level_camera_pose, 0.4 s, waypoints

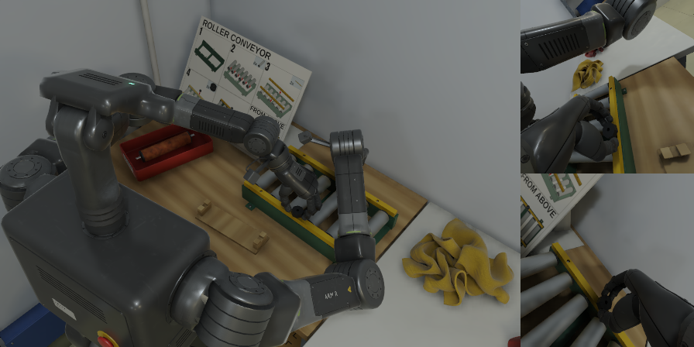R 223 943 886, 0 100 0, 37 0 93, 20, tips 14 31 124, 23 67 125, 6 64 125, -9 40 59, -21 39 53. L 102 941 758, -1 100 0, -92 -1 39, 29, tips 17 -25 124, 24 -69 125, 6 -69 125, -10 -41 59, -22 -40 53. Base. Camera 1026, 1 73 68, 100 -1 0
R556736472500600500537500593020t500500500i500500500m500500500r500500500l500500500 L525735439499600500408499539029t500500500i500500500m500500500r500500500l500500500 B500500500

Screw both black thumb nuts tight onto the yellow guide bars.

R556736472500600500588500547005t503514495i500493498m500493498r499502497l500502498 L525735439500600500404500470021t499497500i500505500m500503500r500501507l501501506
